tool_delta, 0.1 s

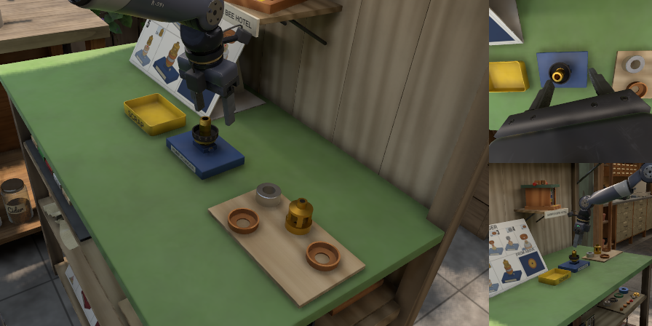R -30 448 806, 14 97 19, 79 0 -62, 70. Base. Camera 1436, 4 58 82, 100 -7 0

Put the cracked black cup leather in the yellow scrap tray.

R504474504500500500500 B500500500
